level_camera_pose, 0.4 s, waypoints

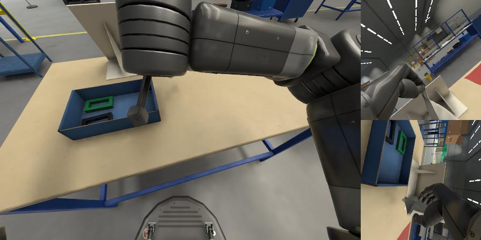R -46 189 313, 38 64 67, -87 0 50, 39, tips 15 20 124, 21 74 125, 4 74 125, -13 74 122, -27 76 109. L -11 -3 426, 0 78 62, 0 62 -78, 0, tips 14 -44 124, 17 -52 126, 2 -48 125, -12 -47 121, -27 -49 110. Base. Head 0 39. Camera 373, 0 82 57, 100 0 0
R488547328538564567413500550039t500500500i500500500m500500500r500500500l500500500 L497499357500578562500562422000t500500500i500500500m500500500r500500500l500500500 B500500500 E500500

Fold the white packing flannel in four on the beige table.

R492549332538564567413500550034t500501500i500498500m500498500r500498500l500497500 Lt505473487i503518493m503507496
